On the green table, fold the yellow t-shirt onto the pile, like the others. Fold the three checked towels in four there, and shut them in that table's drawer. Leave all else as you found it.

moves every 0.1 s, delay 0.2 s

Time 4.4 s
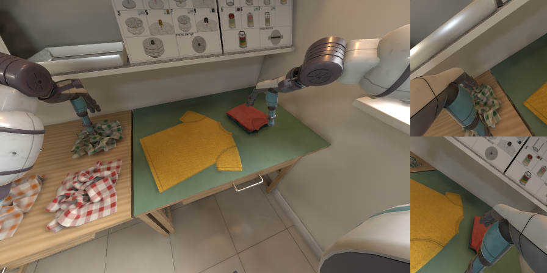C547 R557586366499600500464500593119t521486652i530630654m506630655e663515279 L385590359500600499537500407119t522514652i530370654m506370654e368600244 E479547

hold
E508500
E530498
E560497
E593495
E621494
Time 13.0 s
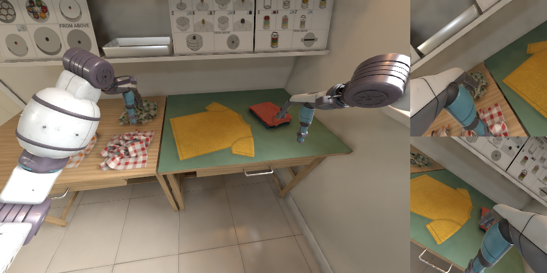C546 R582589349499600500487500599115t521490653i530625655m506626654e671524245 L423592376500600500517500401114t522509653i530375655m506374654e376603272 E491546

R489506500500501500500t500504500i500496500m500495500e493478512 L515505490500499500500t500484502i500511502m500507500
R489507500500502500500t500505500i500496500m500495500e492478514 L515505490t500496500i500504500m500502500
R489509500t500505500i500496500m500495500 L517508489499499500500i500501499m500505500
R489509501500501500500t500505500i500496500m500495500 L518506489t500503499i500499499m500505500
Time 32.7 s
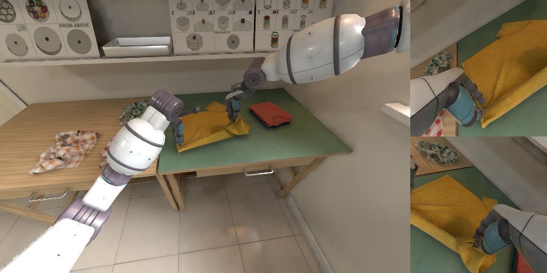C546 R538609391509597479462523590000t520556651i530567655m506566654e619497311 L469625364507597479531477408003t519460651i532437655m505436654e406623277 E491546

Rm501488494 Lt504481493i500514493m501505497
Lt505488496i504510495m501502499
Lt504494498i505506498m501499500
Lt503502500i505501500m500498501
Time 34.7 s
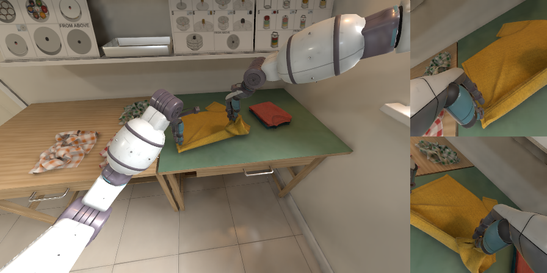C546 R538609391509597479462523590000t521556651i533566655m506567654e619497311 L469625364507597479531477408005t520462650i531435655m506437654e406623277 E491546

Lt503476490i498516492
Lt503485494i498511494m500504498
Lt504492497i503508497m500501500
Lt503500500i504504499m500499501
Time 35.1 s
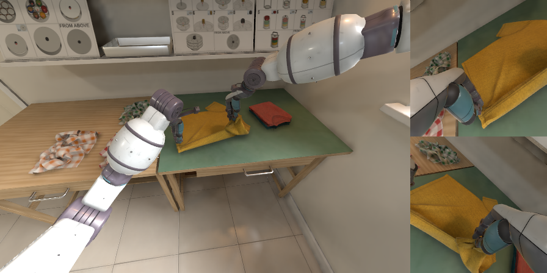C546 R538609391509597479462523590000t521556651i533566655m506567654e619497311 L469625364507597479531477408000t518450648i527440653m506441651e406623277 E491546

Lt500507502i498497502m500497502
Lt500513503i499494502m499495502
hold
Lt501503501i500499500m500499500
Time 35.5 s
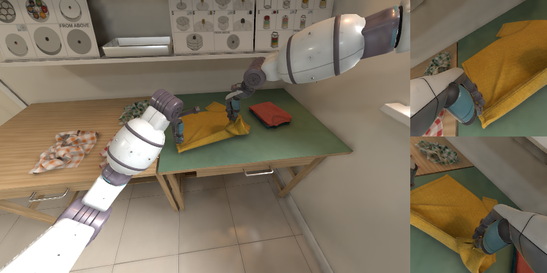C546 R538609391509597479462523590000t521556651i533566655m506567654e619497311 L469625364507597479531477408000t520453649i531439654m506439653e406623277 E491546

Lt502484495i499511495m501505497
Lt504470489i498520490m501510495
Lt504472489i498519490m501510495
Lt503483494i500512494m501505498
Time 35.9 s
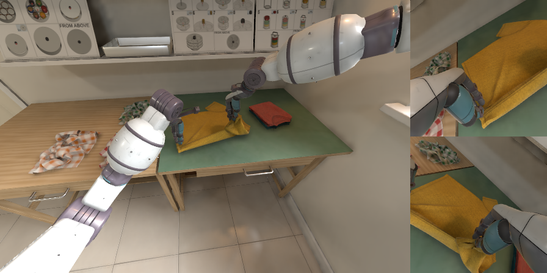C546 R538609391509597479462523590000t521556651i533566655m506567654e619497311 L469625364507597479531477408000t521454649i531441653m506439652e406623277 E491546

Lt504491497i504508497m501501500
Lt502498499i502503499m500499501
Lt500506501i498497501m499497501
Lt499512503i499494502m499495502
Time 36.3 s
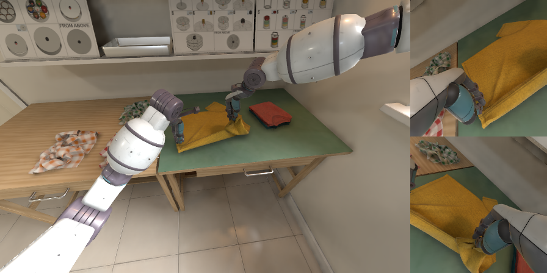C546 R538609391509597479462523590000t521556651i533566655m506567654e619497311 L469625364507597479531477408000t521451649i533441652m506441652e406623277 E491546

Lm500496502
Lt500502501i499500500m500499500
Lt502484495i498511495m501505497
Lt504470489i498520491m501510495
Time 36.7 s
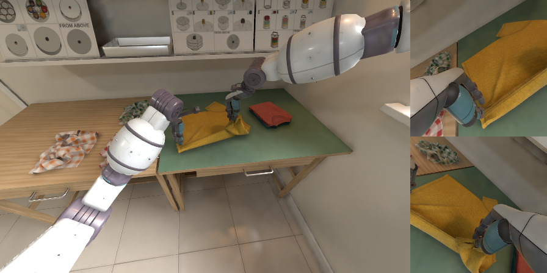C546 R538609391509597479462523590000t521556651i533566655m506567654e619497311 L469625364507597479531477408005t520461651i532435654m506437654e406623277 E491546

Lt504472489i499518491m501509495
Lt504480492i500514493m500505497
Lt504488495i504510496m500502499
Lt503495498i504505498m500499500
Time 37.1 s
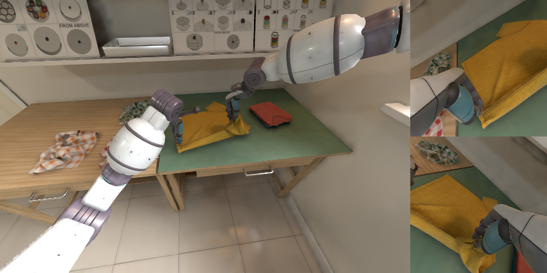C546 R538609391509597479462523590000t521556651i533566655m506567654e619497311 L469625364507597479531477408000t519452649i526440652m506442651e406623277 E491546

Lt502503500i503500500m500497501
Lt500510502i501495502m500495502
Lt500510502i500494502m500496502
Lt500508502
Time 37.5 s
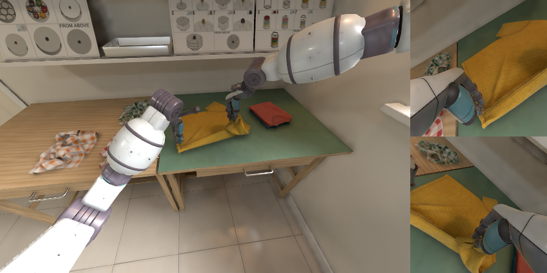C546 R538609391509597479462523590000t521556651i533566655m506567654e619497311 L469625364507597479531477408000t520453649i531440653m506440652e406623277 E491546

Lt502490498i499507497m500504499
Lt503474492i499518492m500509496
Lt504469488i499521490m501510495
Lt503477490i498515492
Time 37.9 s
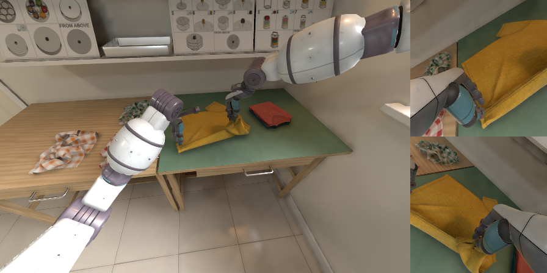C546 R538609391509597479462523590000t521556651i533566655m506567654e619497311 L469625364507597479531477408000t521457650i531439653m506439653e406623277 E491546

Lt503485494i497510495m501503498
Lt504492497i504508497m500501500
Lt503500499i505503499m499498501
Lt501507502i501498501m499496502
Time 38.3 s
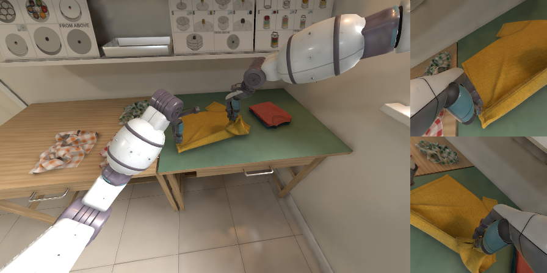C546 R538609391509597479462523590000t521556651i533566655m506567654e619497311 L469625364507597479531477408000t519450648i528440653m506441652e406623277 E491546

Lt500513503i500494503m499495503
Lm500496502
Lt501500500i499501499m500500499
Lt502482494i498513493m501506496
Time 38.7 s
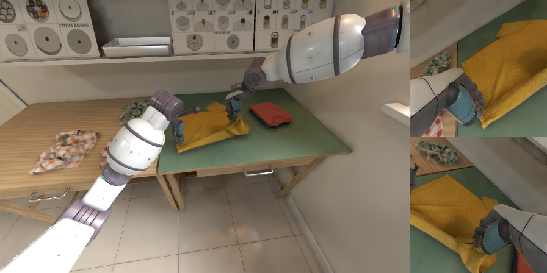C546 R538609391509597479462523590000t521556651i533566655m506567654e619497311 L469625364507597479531477408001t520458650i532436655m505437654e406623277 E491546

Lt504468488i498521489m501510494
R500500501t505526488i496478490m500489495 Lt500509503i500488503m500491502
R498501504499498500500t504521491i496481492m500491496e498506504 L501499499501500500500t500510504
R497502508499497499500t504518492i497483492m500492496e498511506 L501498498t501508504i504486503m500488503
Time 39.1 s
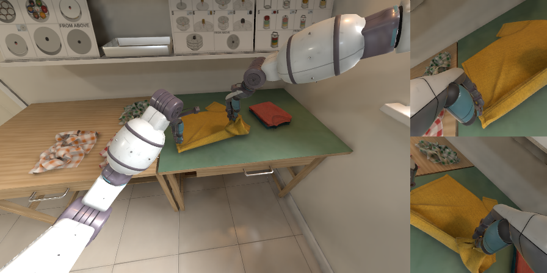C546 R538609391509597479462523590000t521556651i533566655m506567654e619497311 L469625364507597479531477408000t519452648i528440652m506442651e406623277 E491546

R496504510499496499500t504517493i498484493m501492497 L501498498502500501500t500501502m500493501
R496505511498496499500t504515494i498484494m501493497 L501498498502500501500t500500501i500495500m500495500
R496505512498496499500t503514495i497485494e493512509 L502498498503500501500t501501500i500497500m500495500
R496506512499496499500t503513495i498486494e495516509 L502498497503500501500t501501500m500497500
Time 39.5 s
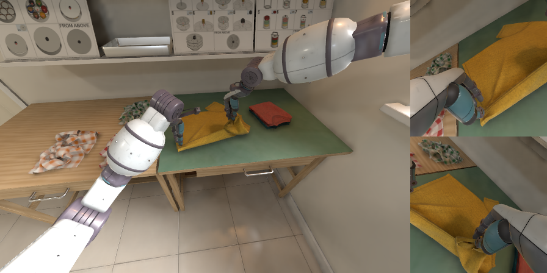C546 R537611394511597478458525587000t520555651i531566655m505566654e618501313 L469624363506598481531480407013t520460653i531426655m506428655e406623276 E491546

R495507513499495499500m501494497 L502498497503500501500t501504500i500496500m500495500
R495508514498494499500t504513495 L502498496503500501500t500501500i500498499m500498500
R495510513498494499500t504512496i499486495e490519512 L502498496503500501500t500504500i500496499m500495500
R494509514498495499500e494524510 L502498496503500501500t500501500i499499499m500499500
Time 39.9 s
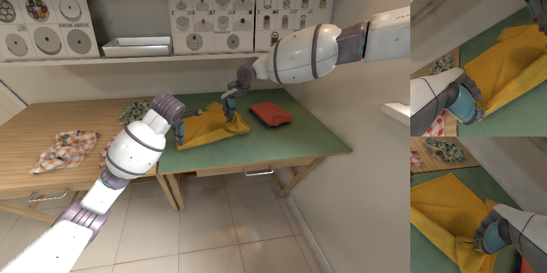C546 R535613400514596476452528583000t520555651i530567655m505566654e615506318 L470623362505599486531485406019t521462653i530422655m506423654e405623275 E491546

R495510513498495499500i499487495e491520510 L503498496503500501500t500504500i499496500m500495500
R495512512499495499500e488515510 L503499495503500501500t500502500i500498500m500498500
R495512511499495499500 L503498495504500501500t500505500i500495500m500495500
R495512510498496499500 L503498496504500501500t500502500i500498500m500499500
